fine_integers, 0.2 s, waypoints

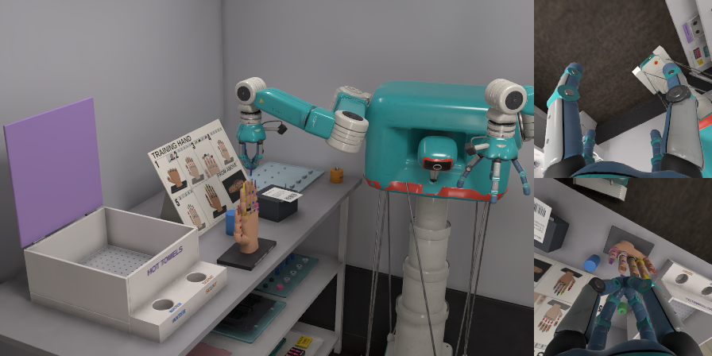R 314 -497 273, 0 0 -100, 87 -49 0, 1, tips 0 -6 122, 6 0 123, 0 8 122, -3 0 121. L 489 147 349, 0 0 -100, 0 -100 0, 126, tips 0 73 123, 73 0 123, 0 -73 123, -73 0 123. Base. Camera 2011 64 921, -89 -27 -36, -29 96 0
31353,-49722,27317,27122,15811,-17,55,0,-637,12239,612,0,12306,0,758,12248,-331,0,12106,48887,14739,34860,31410,-5,-25,12610,0,7272,12312,7280,0,12308,0,-7278,12309,-7280,0,12308,0,0,0

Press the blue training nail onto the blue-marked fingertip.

31297,-49285,26969,26205,16618,-427,0,0,1397,10774,-2347,0,9880,0,-2240,9848,2152,0,9916,48776,14739,34851,31416,2,-14,12610,0,7274,12311,7282,0,12307,0,-7280,12308,-7281,0,12308,-9,3,-8
